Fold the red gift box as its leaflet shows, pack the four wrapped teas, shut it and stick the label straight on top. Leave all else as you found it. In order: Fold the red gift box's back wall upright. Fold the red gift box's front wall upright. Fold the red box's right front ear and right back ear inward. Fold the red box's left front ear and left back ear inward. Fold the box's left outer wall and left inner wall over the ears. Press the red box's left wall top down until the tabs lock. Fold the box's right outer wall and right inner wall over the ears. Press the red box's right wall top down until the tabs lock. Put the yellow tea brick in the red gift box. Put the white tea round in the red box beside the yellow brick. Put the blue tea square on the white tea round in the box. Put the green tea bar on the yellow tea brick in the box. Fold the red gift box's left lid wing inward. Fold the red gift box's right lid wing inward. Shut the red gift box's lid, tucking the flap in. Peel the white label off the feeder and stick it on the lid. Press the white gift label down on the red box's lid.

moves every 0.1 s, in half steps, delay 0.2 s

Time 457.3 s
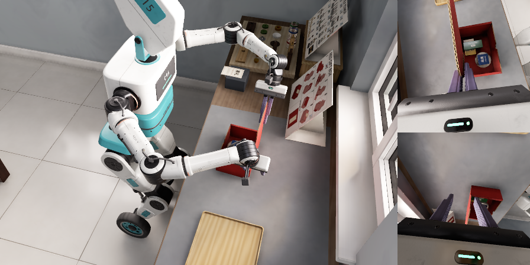C547 R560780453526588539408510539059e469736422 L575782520484589457406500534007e544728611

R493508548503496508500
R477512549514490512500
R471512543521488511500
R472512546524490510500
R477510553522494505500
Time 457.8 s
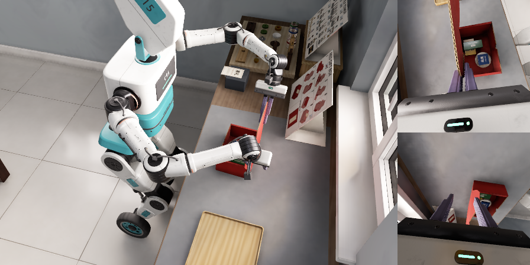C547 R561781463525587543408508538059e471736423 L575782520484589458406500535007e544728611

R489510560521496499500
R501510559521498495500
R512510556519500494500
R519508550517500493500
R521506542518500491500
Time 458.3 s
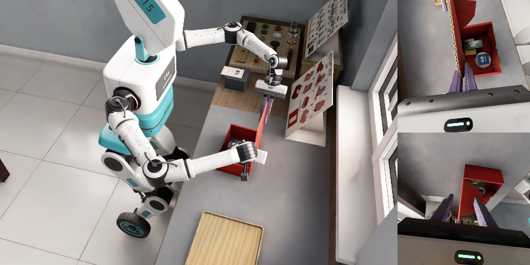C547 R558784478522576562406499534060e471744423 L575782520484589458406500535007e544728611

R519506528517502493460
R511504513511502497460
R504502505505500498460
R502500501501500498460
R500500500500500500490
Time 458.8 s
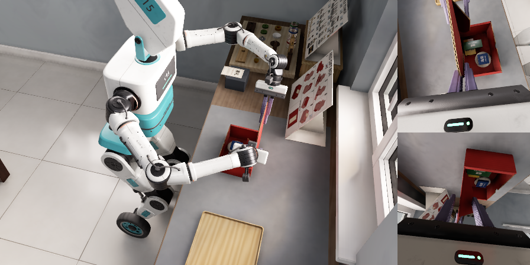C547 R562785485525567570406500534037e472748425 L575782520485589457406500534007e544728611

R499500502500502500492
hold
hold
hold
hold
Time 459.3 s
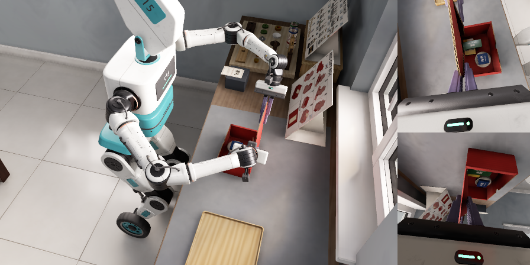C547 R562785485525567570406500534017e471748424 L575782520484589457406500534006e544728611

L501500498500498500540
L500500500500498500540
L500500500500498500540
L500500500500498500540
L500500500500498500527
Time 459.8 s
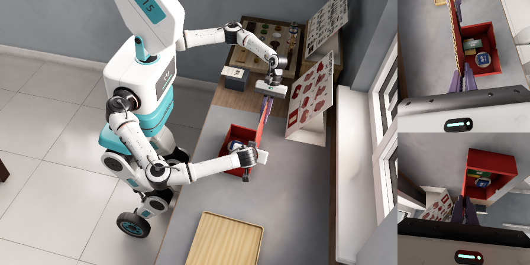C547 R562785485525567570406500534006e472748425 L574782520484589458406500535012e544728611

hold
hold
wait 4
L501500498
L503498499
hold
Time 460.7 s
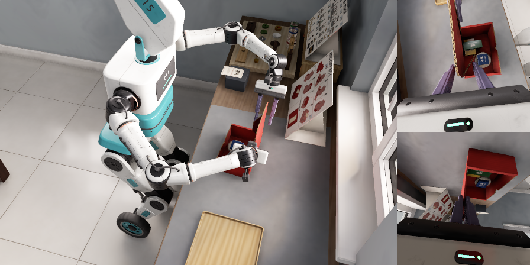C547 R562785485525567570406500534006e471748424 L574782520485589457406500534050e544728611

hold
hold
L510490528
L523476557499502502500
L538454567496502503500
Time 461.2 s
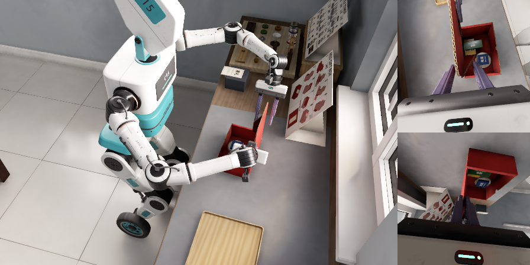C547 R562785485526567570406500534006e471748424 L575781521484589458406500534050e544728611

L548438556495502504500
L547436518490502506500
L544442480486502509500
L538450457486502509500
L513460430490502506500
